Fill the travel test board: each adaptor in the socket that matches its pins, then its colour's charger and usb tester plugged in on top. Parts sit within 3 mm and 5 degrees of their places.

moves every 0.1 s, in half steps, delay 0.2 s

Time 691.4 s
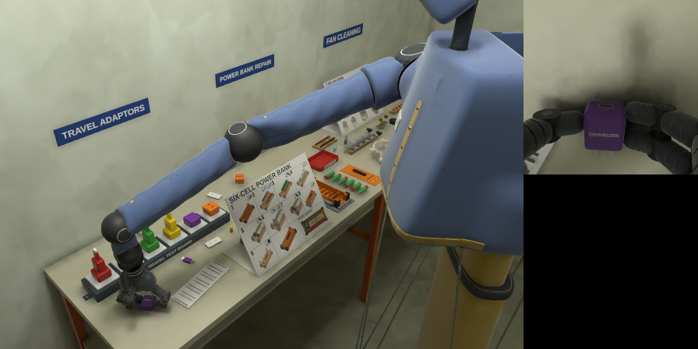C533 R401781500502599514401500512038t500463660i515523661m485523660e485657542

Rt500526487i500482490m500482490
Rt500524487i500481490m500481490
Rt500523488
hold
hold
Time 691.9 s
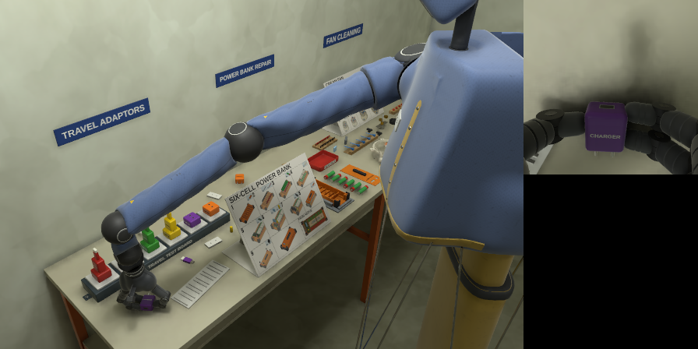C533 R401781500502599514401500512033t500467658i515523659m485523659e485657542

hold
hold
R506496501
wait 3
R504476500
R504454500
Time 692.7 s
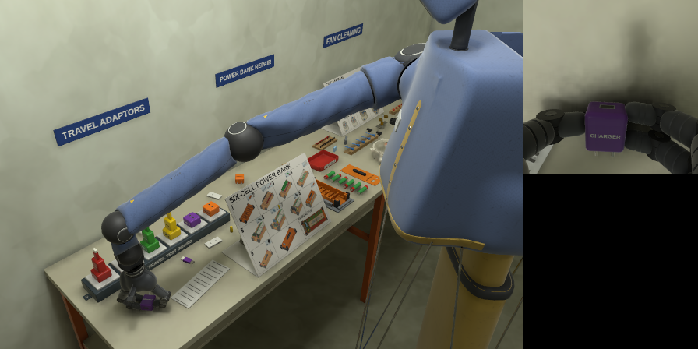C533 R401781500502599514401500512033t500467658i515523659m485523659e485657542

R504436505495502504500e480464565
R508432510490506508500e476462600
R509426519489508510500
R512426523486508512500
R510426527483508513500e498464631
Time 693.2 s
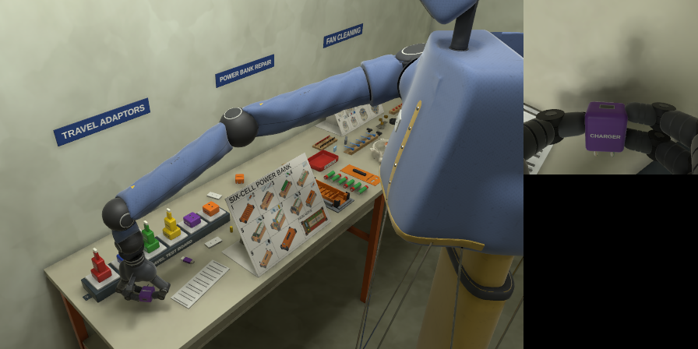C533 R402766502497599510401495515033t500467658i515523659m485523659e479648564

R512426530482508515500
R515426534478510517500
R516426540475512518500
R517428547473512519500
R519438551470512520500e549504649
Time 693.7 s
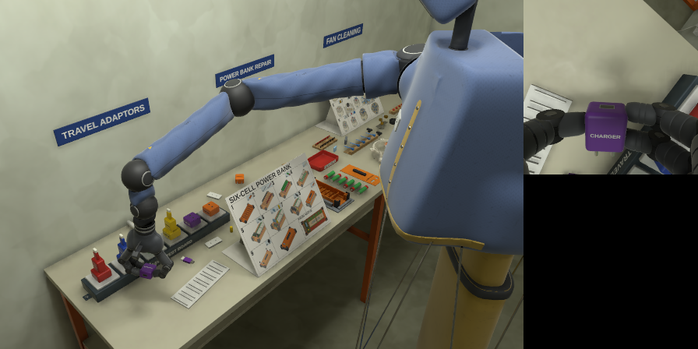C533 R404747510481598494405483525033t500467658i515523659m485523659e481642602

R519446558470512520500
R522452562470512520500
R522464566468512519500e592552644
R523474571466512519500
R524482577466512519500
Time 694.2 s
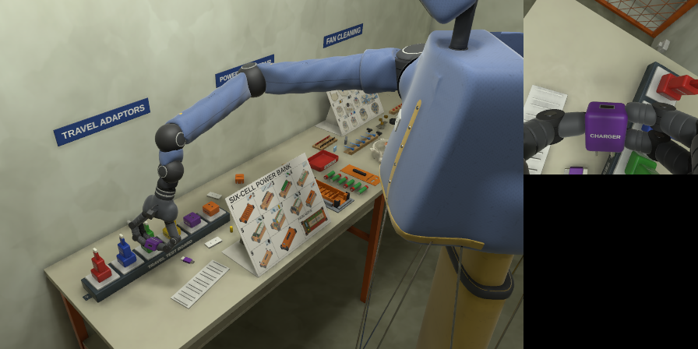C533 R408734523464590474411476539033t500467658i515523659m485523659e497646640

R525488580463510520500
R526496582463510520500e633550617
R528500591460510521500e643546612
R529502596455510522500e653544603
R532510607452508523500e657542592
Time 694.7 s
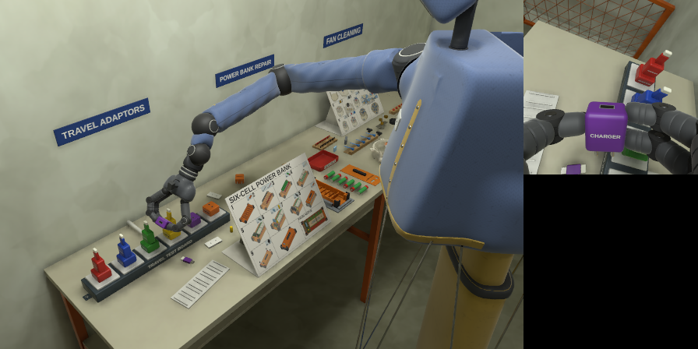C533 R414730546446569451421478557033t500467658i515523659m485523659e528658673

R534512615450508522500
R534520620450506522500
R534532620453506521500e617536538
R532544611459504518500e587536521
R525556591466502515500e560540505
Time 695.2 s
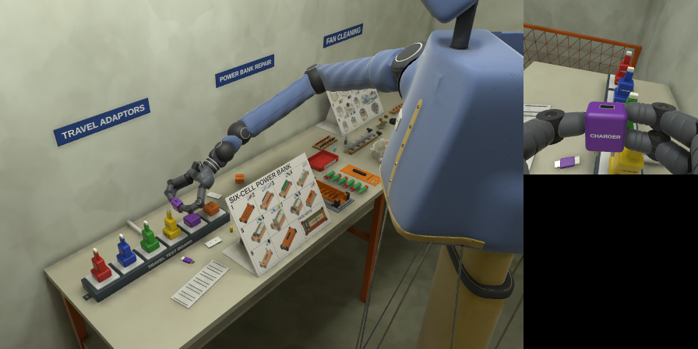C533 R421732573434537435427491568033t500467658i515523659m485523659e564667691

R520560565475502511500
R512556535484502507500
R506544513493500505500
R502526501496500502500
R503514499
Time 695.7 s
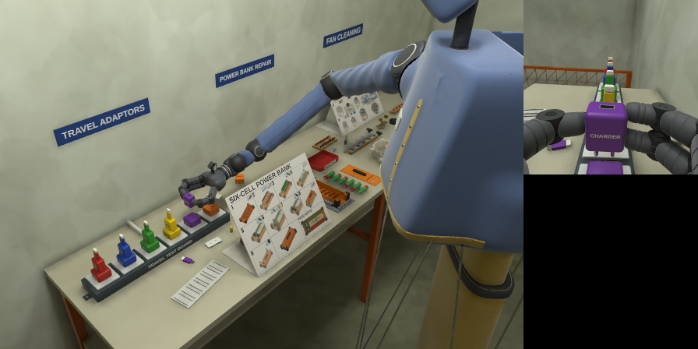C533 R425745591431516429428501570033t500467658i515523659m485523659e572676691

hold
hold
hold
Rt500522489m500480489
hold
hold
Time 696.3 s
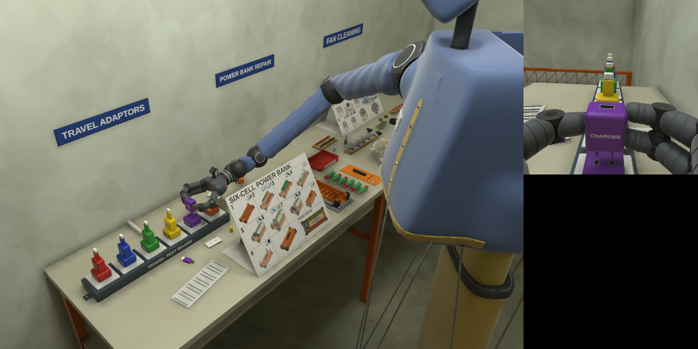C533 R426748591431515429428501570033t500467658i515522659m485523659e573677690

hold
R502496497
R500496496
R499496495
hold
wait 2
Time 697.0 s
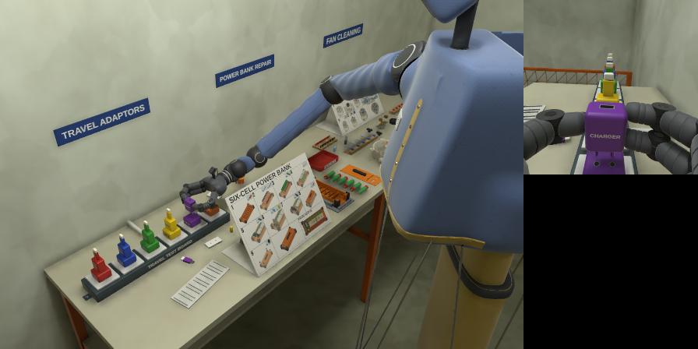C533 R425748591431515429428501570033t500467658i515522659m485522659e572677690

hold
R503502499
R503506499501500503500
R504508500
R503508499501500503500
R503508499502500501500
R502506497
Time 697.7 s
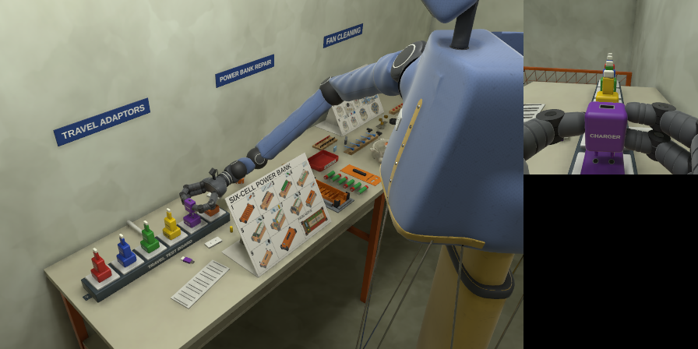C533 R425750591431514429428500570033t500467658i515522659m485522659e572679689

R502506497
R502506497
hold
R503500499
hold
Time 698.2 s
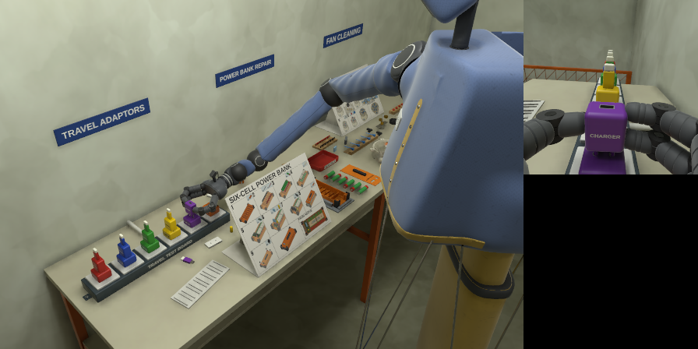C533 R425752591431514429428499570033t500467658i515522659m485522659e572680688

hold
R503502499
R503508499
R501514498
R503516499
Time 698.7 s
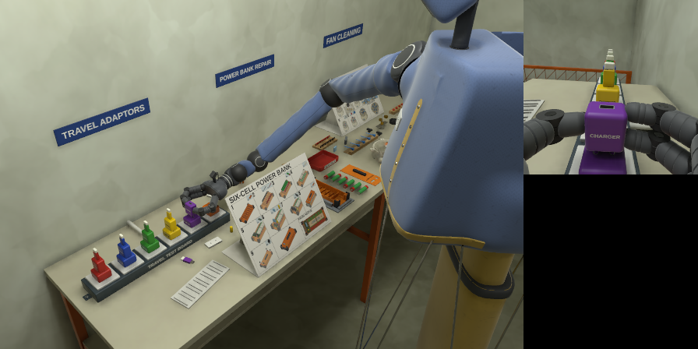C533 R425753591431514429428499570033t500467658i515522659m485522659e572681688

R503516499
R504516500
R504518500
R504518500
hold
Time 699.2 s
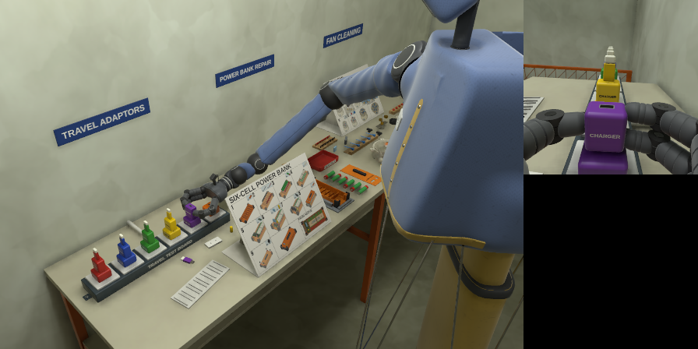C533 R425756591431514429428499570033t500467658i515522659m485522659e572682687

R506512501
Rt500523488m500481491
hold
Rt500518492i500485493m500486493
R506506501t500506498i500495498m500495498
R506498501t500499501i500501500m500501500e499496502
Rt500499503i500502500m500502500e497496501
Rt500498506i500503500m500503500
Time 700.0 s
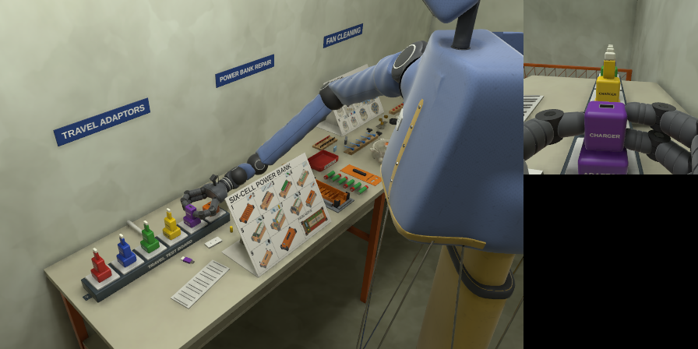C533 R425756591431515429428499570037t500465659i515524660m485524660e571682687

Rt500498507i500504499m500503499
Rt500493509i500512503m500512503
R502494497
Rt500497501
Rt500503494
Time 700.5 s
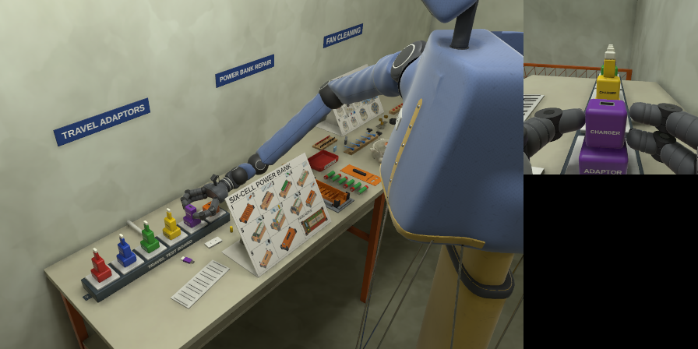C533 R426757591431514429428499570053t500458669i515533662m485533662e572681687

R507486504t500504493
R515470511t500503494
R523446516510498506500
R527424513528494516500
R519412504551488528500t500500499
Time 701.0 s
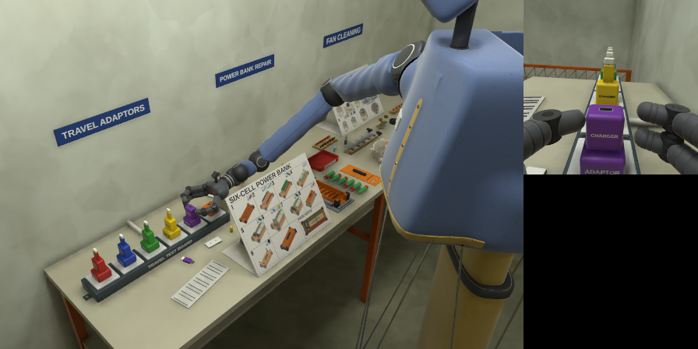C533 R428751594431515429428496570052t500462662i515536663m485536663e575677691

R510412487572480540500e492408537
R500418472584472547500
R497428466587468546500
R495438458587462546500
R495450453588458544500
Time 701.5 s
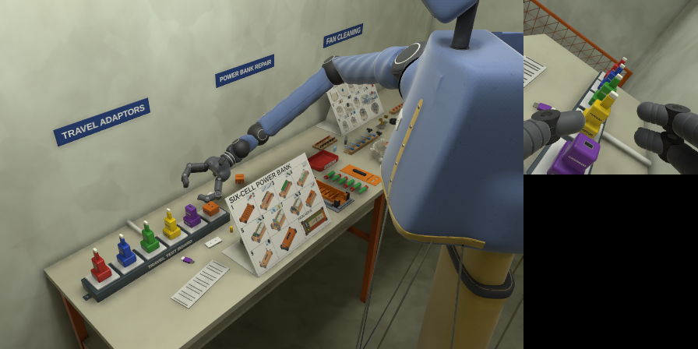C533 R430731590434534433432435534052t500462661i515536663m485537663e573656699

R494460448586452543500e441454491
R493472445582448541500e428454484
R491480439581444540500
R491490439580440538500
R493498440579434535500
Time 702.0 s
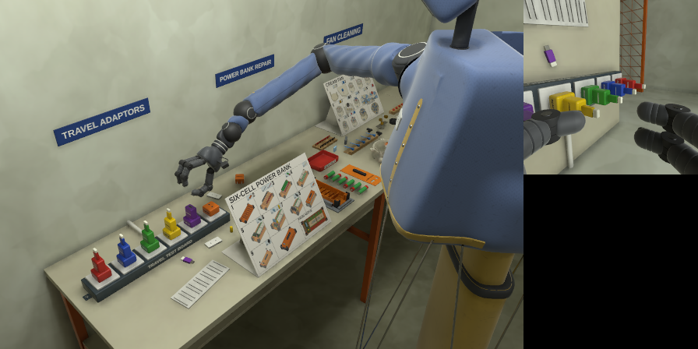C533 R428723576444559442475421443052t500462661i515536663m485537663e558644696

R493508445576432533500e403460455
R493518449572428531500e404460451
R494526455568424526500e403462443
R497534461566420522500e407460441
R496538467564418521500e408460435
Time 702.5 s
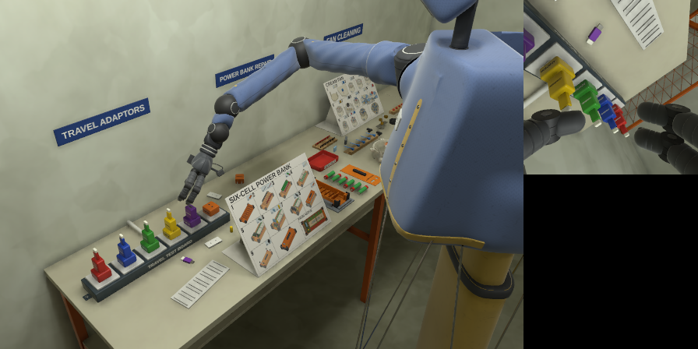C533 R427728563457579455544475414052t500462661i515536663m485537663e533635684

R497544470561414519500e410460429
R497546473558410516500
R497548477554408511500
R499552481549408508500
R499554481545406506500e420466407
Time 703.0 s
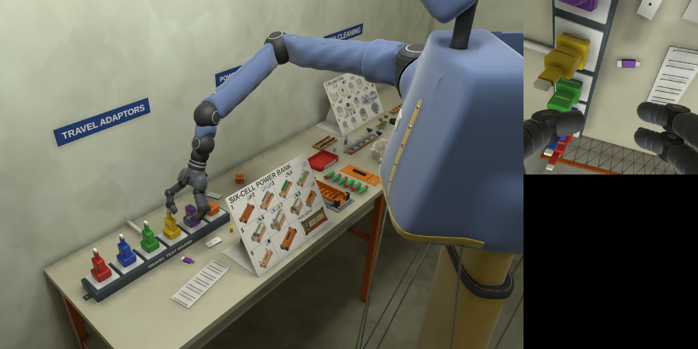C533 R426741557473592472595519474052t500462661i515536663m485537663e511624665

R498556483543404502500
R497560482539402497500
R498566483535400495500
R498570483530404492500
R498570483525410489500
